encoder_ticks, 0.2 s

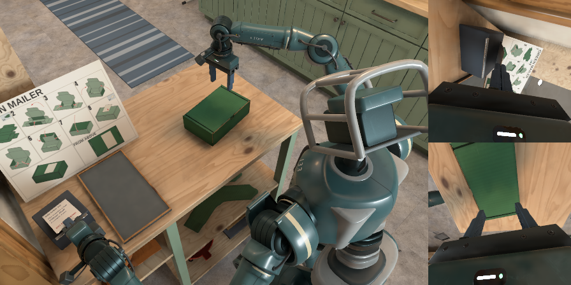R joints 126 1 -124 49 -43 93 119, 554 -46 1012, 0 0 -100, 99 15 0, 65. L joints 148 120 -119 108 -107 49 -92, 435 597 967, 93 13 -33, 33 5 94, 0. Torso joints 244. Base. Camera -111 542 1761, 49 -40 -77, -65 -76 -2
3478,2059,636,2601,1560,3103,3401,65,3728,3415,692,3279,829,2600,1006,0,244,0,0,2048

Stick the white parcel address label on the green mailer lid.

3478,2059,636,2600,1560,3104,3401,65,3707,3356,725,3256,847,2610,1036,0,243,0,0,2048
